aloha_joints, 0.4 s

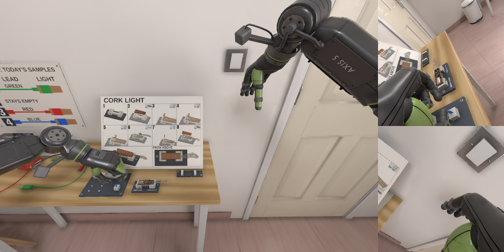R joints 111 38 -70 83 -104 98 -138, 550 -203 1109, 0 0 -100, 100 0 0, 96, tips 15 -12 123, 21 106 124, 4 106 125, -13 107 122, -28 104 102. L joints 96 65 -102 93 135 -63 -70, 457 248 842, 1 -14 -99, -8 99 -14, 5, tips 18 -33 107, 18 -61 108, 6 -44 74, -10 -40 66, -22 -39 59. Torso joints 283. Base. Camera 112 -1 1275, 86 -2 -52, -2 -100 0
[1.679, 1.127, -1.778, 1.619, 2.349, -1.098, -1.227, 0.05, 0.018, -0.033, 0.107, 0.018, -0.061, 0.108, 0.006, -0.044, 0.074, -0.010, -0.040, 0.066, -0.022, -0.039, 0.059, 1.933, 0.664, -1.225, 1.456, -1.812, 1.708, -2.405, 1.00, 0.015, -0.012, 0.123, 0.021, 0.106, 0.124, 0.004, 0.106, 0.125, -0.013, 0.107, 0.122, -0.028, 0.104, 0.102, 0.283, 0.000, 0.000, 0.000]

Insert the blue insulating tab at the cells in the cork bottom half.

[1.651, 1.128, -1.777, 1.613, 2.347, -1.083, -1.248, 0.05, 0.018, -0.033, 0.107, 0.018, -0.062, 0.107, 0.006, -0.043, 0.074, -0.010, -0.040, 0.066, -0.021, -0.039, 0.060, 1.933, 0.664, -1.225, 1.456, -1.812, 1.708, -2.405, 1.00, 0.015, -0.012, 0.123, 0.021, 0.106, 0.124, 0.004, 0.106, 0.125, -0.013, 0.107, 0.122, -0.028, 0.104, 0.102, 0.283, 0.000, 0.000, 0.000]
